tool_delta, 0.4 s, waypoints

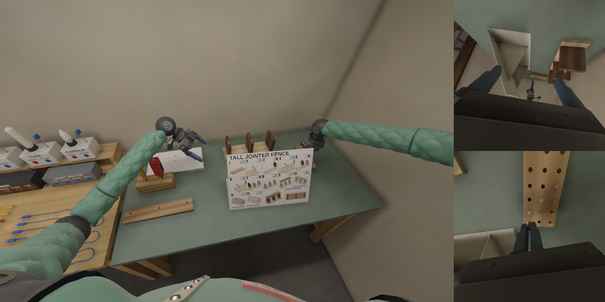R 468 755 657, 0 100 0, 98 0 19, 6. L -124 629 579, 70 71 -4, 6 0 100, 110. Base. Camera 860, 0 74 68, 100 0 0

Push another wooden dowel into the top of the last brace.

R595406442500500500494 L501500500500500500500 B500500500
